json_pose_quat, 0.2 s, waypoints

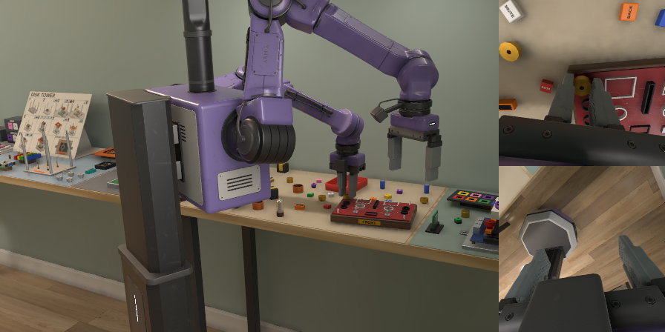R 363 -370 244, 0 0 -100, 0 -100 0, 94. L 516 28 50, 0 0 -100, 36 -93 0, 23. Base. Camera -508 -1185 600, 48 83 -28, 86 -51 -5
{"right": {"position": [0.363, -0.370, 0.244], "rotation": [0.000, 1.000, 0.000, 0.000], "gripper": 0.094}, "left": {"position": [0.516, 0.028, 0.050], "rotation": [0.001, -0.984, -0.181, 0.000], "gripper": 0.023}, "base": [0.000, 0.000, 0.000]}

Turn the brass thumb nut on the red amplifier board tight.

{"left": {"rotation": [0.001, -0.985, -0.172, 0.000], "gripper": 0.039}}
